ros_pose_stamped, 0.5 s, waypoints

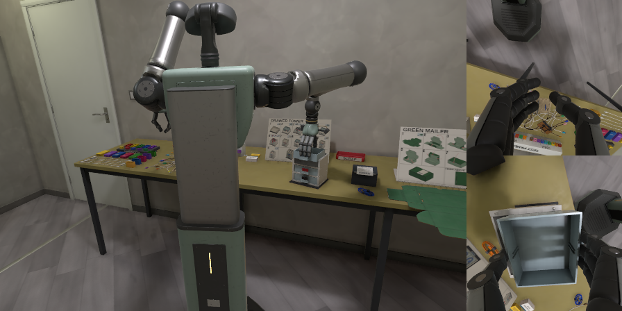R 490 -418 184, -1 1 -100, -86 51 1, 108, tips 0 -66 145, 23 60 146, 0 61 147, -23 61 146. L 398 332 334, 0 1 -100, -1 100 1, 15, tips 0 17 144, 23 -15 146, 0 -16 146, -23 -15 146. Base. Camera -966 -206 659, 94 13 -32, 12 -99 -4
right_pose: {position: {x: 0.4904, y: -0.4183, z: 0.1842}, orientation: {x: 0.493, y: -0.870, z: -0.007, w: 0.003}}
right_gripper: {position: 0.1084}
right_thumb: {thumb_x: 0.0000, thumb_y: -0.0656, thumb_z: 0.1452}
right_index: {index_x: 0.0230, index_y: 0.0601, index_z: 0.1462}
right_middle: {middle_x: 0.0000, middle_y: 0.0605, middle_z: 0.1468}
right_ring: {ring_x: -0.0230, ring_y: 0.0605, ring_z: 0.1464}
left_pose: {position: {x: 0.3985, y: 0.3316, z: 0.3343}, orientation: {x: -0.006, y: 1.000, z: 0.004, w: 0.002}}
left_gripper: {position: 0.0153}
left_thumb: {thumb_x: 0.0000, thumb_y: 0.0175, thumb_z: 0.1444}
left_index: {index_x: 0.0230, index_y: -0.0152, index_z: 0.1463}
left_middle: {middle_x: 0.0000, middle_y: -0.0156, middle_z: 0.1462}
left_ring: {ring_x: -0.0230, ring_y: -0.0153, ring_z: 0.1463}
base: {forward: 0.0000, left: 0.0000, turn_left: 0.000}

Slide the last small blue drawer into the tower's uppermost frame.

right_pose: {position: {x: 0.4894, y: -0.4186, z: 0.1727}, orientation: {x: 0.492, y: -0.870, z: -0.007, w: 0.002}}
right_gripper: {position: 0.0935}
right_thumb: {thumb_x: 0.0000, thumb_y: -0.0574, thumb_z: 0.1470}
right_index: {index_x: 0.0230, index_y: 0.0542, index_z: 0.1472}
right_middle: {middle_x: 0.0000, middle_y: 0.0567, middle_z: 0.1474}
right_ring: {ring_x: -0.0230, ring_y: 0.0557, ring_z: 0.1470}
left_pose: {position: {x: 0.3982, y: 0.3315, z: 0.3344}, orientation: {x: -0.006, y: 1.000, z: 0.005, w: 0.002}}
left_gripper: {position: 0.0160}
left_thumb: {thumb_x: 0.0000, thumb_y: 0.0176, thumb_z: 0.1443}
left_index: {index_x: 0.0230, index_y: -0.0153, index_z: 0.1463}
left_middle: {middle_x: 0.0000, middle_y: -0.0157, middle_z: 0.1461}
left_ring: {ring_x: -0.0230, ring_y: -0.0161, ring_z: 0.1464}
base: {forward: 0.0001, left: -0.0001, turn_left: 0.000}
